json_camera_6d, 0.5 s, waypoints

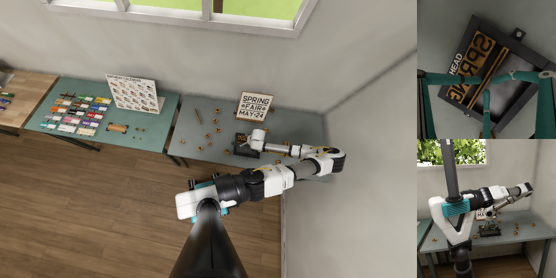R 330 46 1177, 4 23 97, -18 96 -22, 24, tips 0 -19 167, 16 10 167, -16 9 167. Base. Camera 1123, -1 -36 -93
{"arm": {"position": [0.330, 0.046, 1.177], "rotation": [0.983, 0.168, -0.075, -0.181, 0.959, -0.218], "gripper": 0.024, "thumb": [0.000, -0.019, 0.167], "index": [0.016, 0.010, 0.167], "middle": [-0.016, 0.009, 0.167]}, "base": [0.000, 0.000, 0.000]}

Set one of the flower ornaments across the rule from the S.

{"arm": {"position": [0.329, 0.039, 1.176], "rotation": [0.984, 0.165, -0.066, -0.166, 0.986, -0.007], "gripper": 0.038, "thumb": [0.000, -0.027, 0.168], "index": [0.023, 0.013, 0.167], "middle": [-0.024, 0.013, 0.167]}, "base": [0.000, 0.000, 0.000]}
